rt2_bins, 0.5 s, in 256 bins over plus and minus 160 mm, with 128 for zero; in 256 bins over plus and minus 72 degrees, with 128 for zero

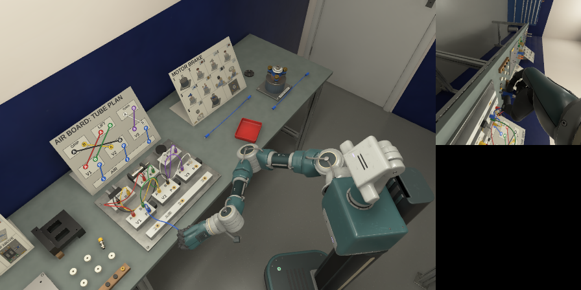R 610 -71 936, 62 -52 -59, 64 77 -2, 3, tips 18 33 108, 20 55 108, 7 45 62, -10 43 56, -22 42 51. Base. Camera 533 428 2100, -7 -61 -79, -99 11 0

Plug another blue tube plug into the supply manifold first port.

0 193 73 129 128 126 137 255 129 133 124 129 123 124 128 128 128 128 128 128 128 128 128 128 128 128
